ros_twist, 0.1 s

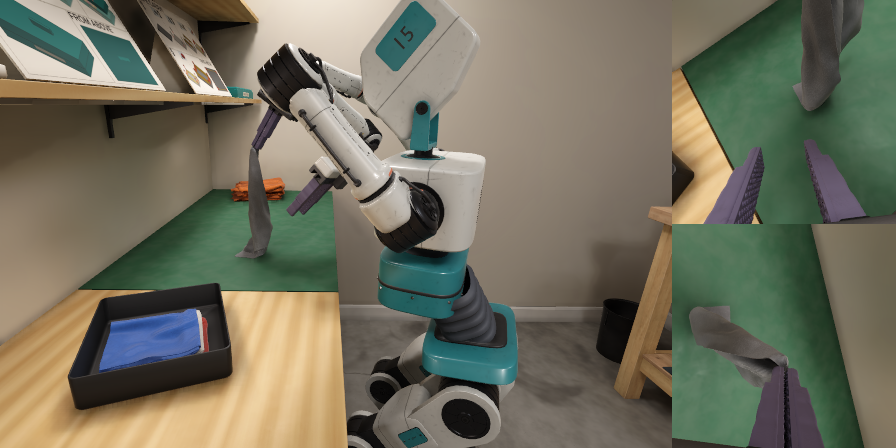R 565 -62 328, 51 12 -85, 86 -8 50, 2. L 369 53 182, 65 8 -75, -7 -98 -17, 44. Base. Camera -77 876 443, 36 -88 -31, -92 -39 2

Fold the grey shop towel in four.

right_twist: {linear: {x: -0.034, y: 0.068, z: 0.047}, angular: {x: -0.01, y: -0.03, z: -0.17}}
right_gripper: {position: 0.000}
left_twist: {linear: {x: -0.004, y: -0.058, z: -0.020}, angular: {x: -0.15, y: -0.23, z: 0.57}}
left_gripper: {position: 0.044}
cmd_vel: {linear: {x: 0.000, y: 0.000}, angular: {z: 0.00}}
